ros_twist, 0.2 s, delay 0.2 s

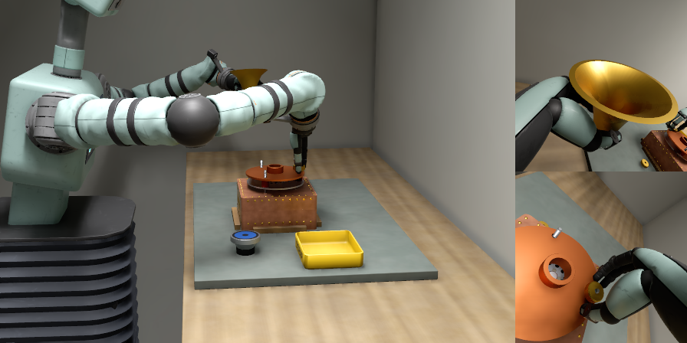R 572 -122 979, 0 -1 -100, 22 98 -1, 34, tips 13 16 104, 20 63 105, 5 63 105. L 498 304 1078, 0 -95 -31, -100 0 0, 28, tips 13 -19 104, 20 -58 105, 5 -60 105. Base. Camera 349 -1661 1363, 8 97 -25, 100 -9 -1

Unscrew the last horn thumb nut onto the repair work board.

right_twist: {linear: {x: -0.001, y: -0.002, z: 0.001}, angular: {x: -0.01, y: -0.01, z: -0.05}}
right_gripper: {position: 0.024}
right_thumb: {thumb_x: 0.000, thumb_y: 0.006, thumb_z: 0.000}
right_index: {index_x: 0.000, index_y: -0.005, index_z: 0.000}
right_middle: {middle_x: 0.000, middle_y: -0.012, middle_z: 0.000}
left_twist: {linear: {x: 0.000, y: 0.000, z: 0.000}, angular: {x: 0.00, y: 0.00, z: 0.00}}
left_gripper: {position: 0.013}
left_thumb: {thumb_x: 0.000, thumb_y: 0.000, thumb_z: 0.000}
left_index: {index_x: 0.000, index_y: 0.000, index_z: 0.000}
left_middle: {middle_x: 0.000, middle_y: 0.000, middle_z: 0.000}
cmd_vel: {linear: {x: 0.000, y: 0.000}, angular: {z: 0.00}}
